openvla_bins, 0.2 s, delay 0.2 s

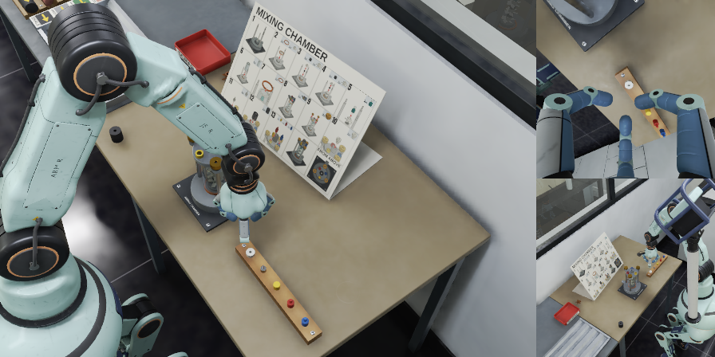R -48 96 1307, 1 59 81, 88 38 -29, 32, tips 0 -28 134, 19 11 132, -19 11 132. Base. Camera 1235, -1 -59 -81

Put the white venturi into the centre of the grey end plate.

130 138 139 128 126 126 54 128 128 128 128 128 128 128 128 128 128 128 128
